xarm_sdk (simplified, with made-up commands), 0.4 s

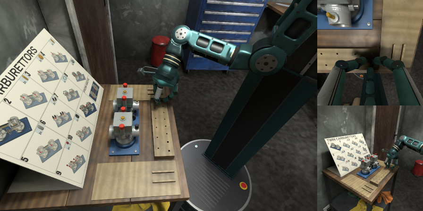R 278 -292 42, 8 -6 -99, -93 -36 -5, 22, tips 0 -20 153, 17 10 152, -17 10 153. Base. Camera 657 40 520, -52 -46 -72, -72 69 8
arm.set_servo_cartesian([277.7, -291.6, 42.1, -177.0, -5.1, -69.2])
arm.set_gripper_position(128)
arm.move_thumb(0.0, -19.5, 152.6)
arm.move_index(17.0, 9.8, 152.3)
arm.move_middle(-16.7, 9.6, 152.5)
base.move(0.0, 0.0, 0.0)

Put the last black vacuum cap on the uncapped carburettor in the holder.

arm.set_servo_cartesian([277.7, -291.5, 42.2, -177.0, -5.1, -69.2])
arm.set_gripper_position(54)
arm.move_thumb(0.0, -12.1, 152.7)
arm.move_index(11.4, 6.9, 152.4)
arm.move_middle(-10.1, 5.7, 152.7)
base.move(0.1, 0.0, 0.0)
